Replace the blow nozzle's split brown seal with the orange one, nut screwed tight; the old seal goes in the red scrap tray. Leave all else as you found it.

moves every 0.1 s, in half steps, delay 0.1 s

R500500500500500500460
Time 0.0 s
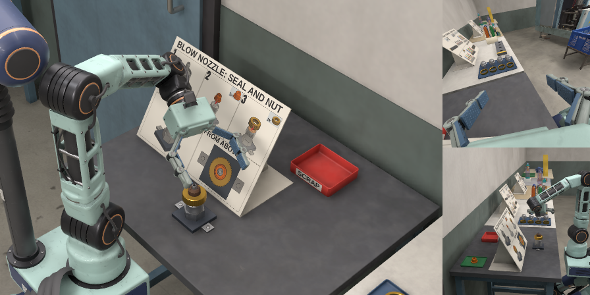C540 R504770549546546424418489444138e433703532

R499502502504502501460
R496504507508504503460
R492510512515506506460
R490516518524510507465
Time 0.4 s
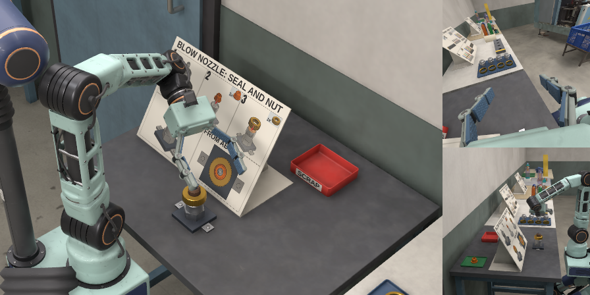C540 R503771550543550425417491446108e432703531

R487516520530514509500
R486518524532514510500
R486518524532514510500
R484518523532516510500
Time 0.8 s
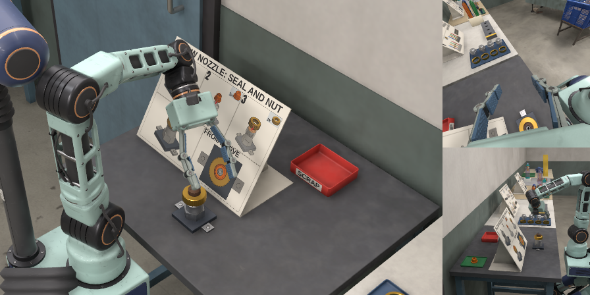C540 R500775555533568434412497453080e432703530

R487518523532514510500
R486518524533514508500
R484518523533514508500
R486518524532514510500
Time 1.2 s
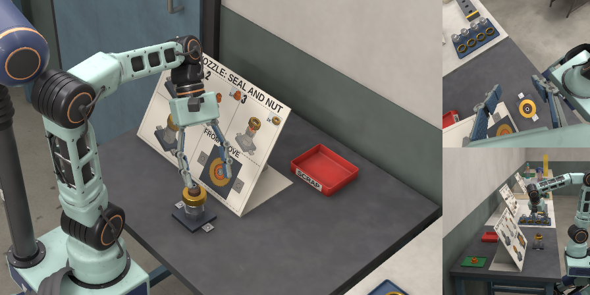C540 R497779560521584450407501463080e430704526

R487516523532514510500
R486516524532514510500
R486516524532514510500
R486518524534514511500
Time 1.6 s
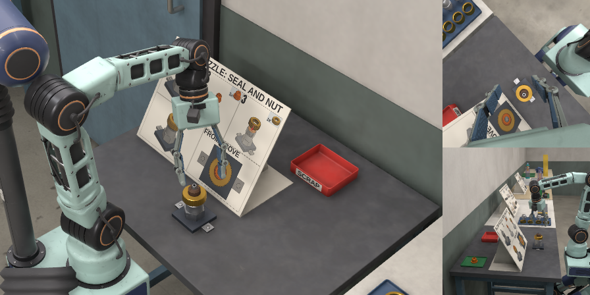C540 R494782565511595470404502473080e428704522

R486516524532514510500
R486516524532514510500
R489514519527512506500
R494508513519508503500
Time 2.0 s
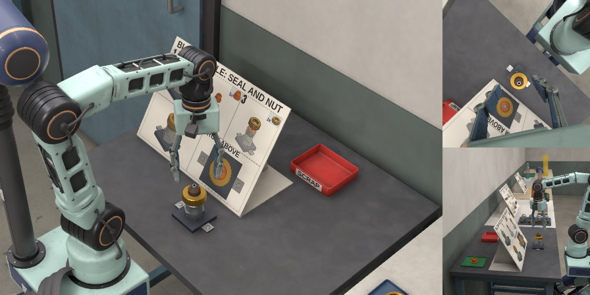C540 R491786570502600493401500484080e425705518

R494504508511532502500
R498502503503574502500
R500500500500600500500
R500500500498606499500
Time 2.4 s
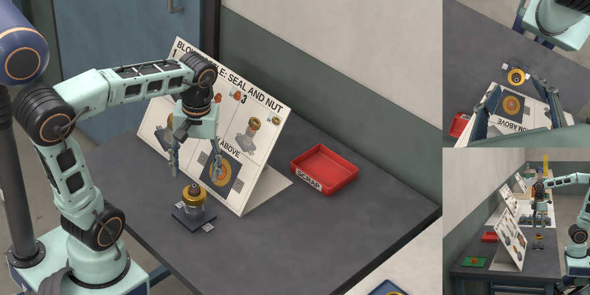C540 R490787572500600500402500522080e422706517

R500500500500608500500e492500512
R500500500500606500500e498500503
R500500500500608500500e500500500
R500500500499606502500e502500501
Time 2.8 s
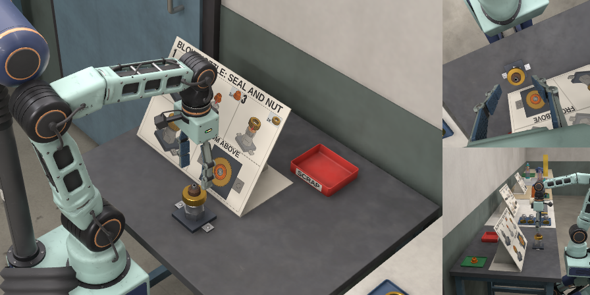C540 R490787572500600500449500586080e420706519

R501500498499608502500e502500501
R500500500500608500500e500500500
R500500500498606499500e498500499
R500500500498606499500e501500498
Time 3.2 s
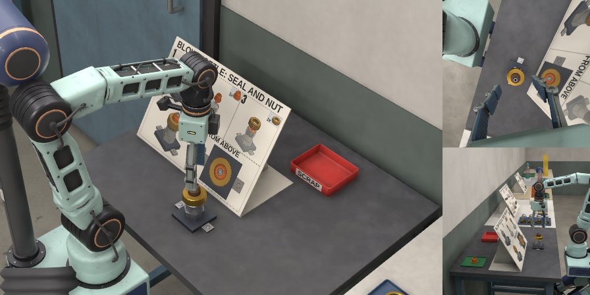C540 R490787572500600500528500596080e421706519

R500500500500606500500e501500498
R498500499500608500500e498500499
R500500500500608500500e498500499
R500500500500608500500e500500500
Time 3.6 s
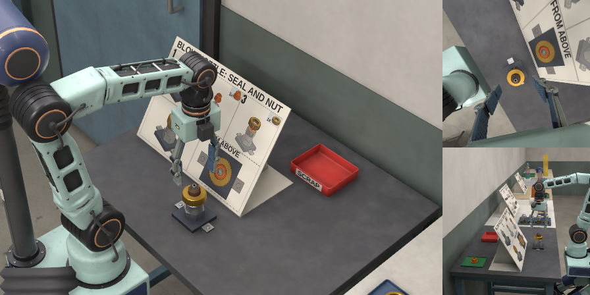C540 R490787572500600500589500546080e420706519

R500500500500606500500e501500498
R500500500500606500500e501500498
R500500500500580500500
R500500500500534500500
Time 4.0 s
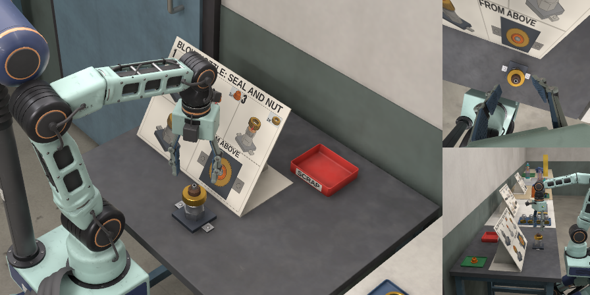C540 R490787572500600500595500470080e420706519

R500500500500508500500
hold
hold
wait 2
R500518500
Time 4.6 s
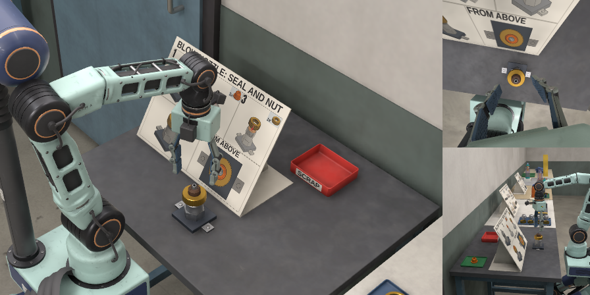C540 R490787572500600500593500462080e420706519

R500500500
hold
hold
hold
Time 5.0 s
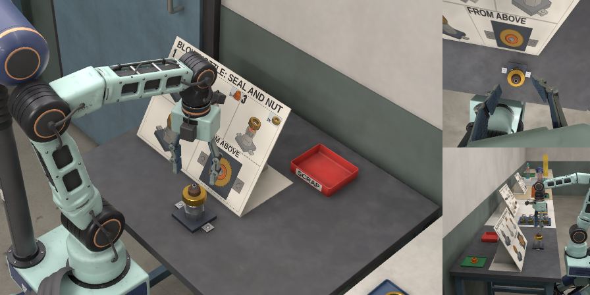C540 R490787572500600500593500462080e420706519

hold
R500500500500492500460
R500500500500456500460
R500500500500414500460
R500500500501396498460
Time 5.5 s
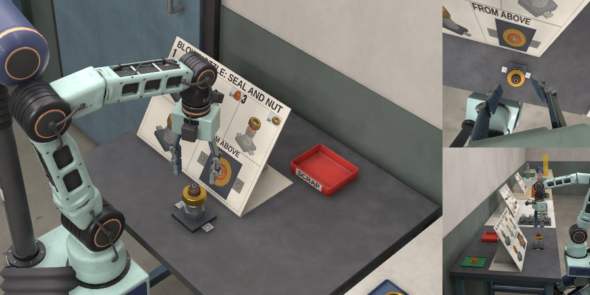C540 R490787572500600500597500476070e420706519

R500500500501394498460
R500500500500394500460e517502478
R500500500500400500471
R500500500500438500500
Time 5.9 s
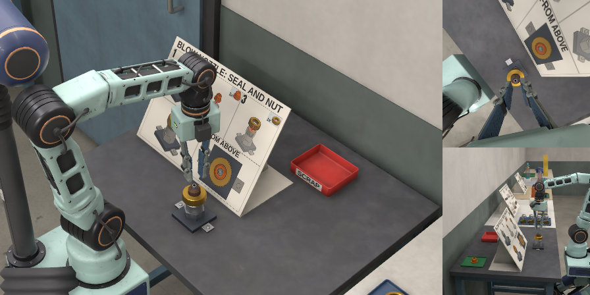C540 R490787572501600500585499553015e423706515

R500500500500478500500
R500500500
hold
R500500500500500500540
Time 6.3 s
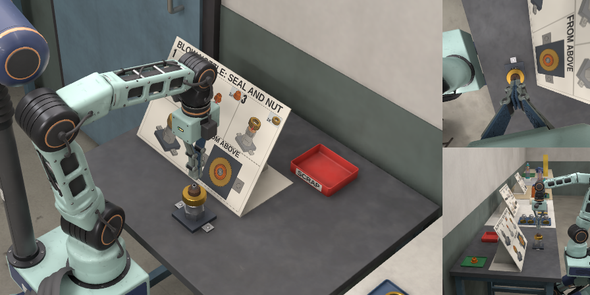C540 R490787572500600501567499574000e425706514

R500500500500500500540
R500500500500500500540
R500500500500500500540
R500500500500500500540
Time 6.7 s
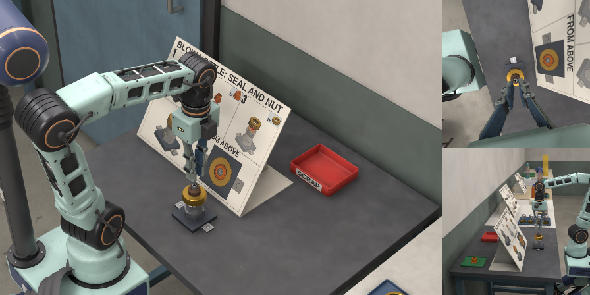C540 R490787572500600501567499574014e425706514

R500500500500502500540
R500500500500502500531
R500500500500500500500
hold
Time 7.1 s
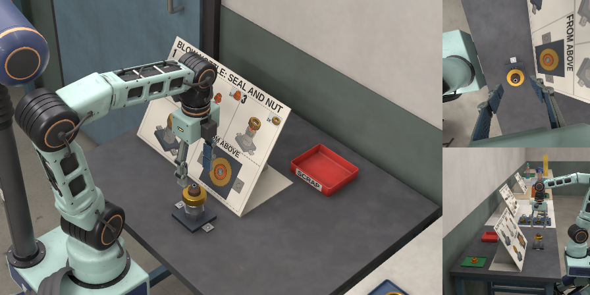C540 R490787572500600501568499574078e425706514

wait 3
R502500501 B499500500
R507500504 B497500500
R510500510 B494500500
R513500513 B491500500
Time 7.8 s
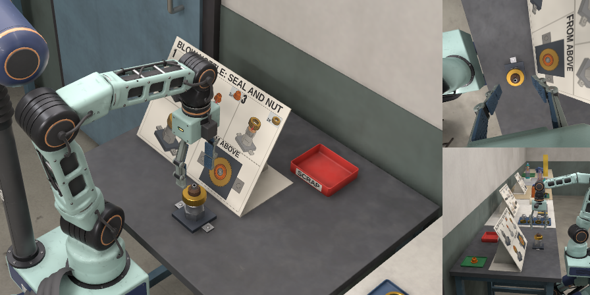C540 R491787572500600500567499574080e425706514

R516500516 B488500500
R519500518 B486500500
R519500518 B486500500
R518500517 B487500499
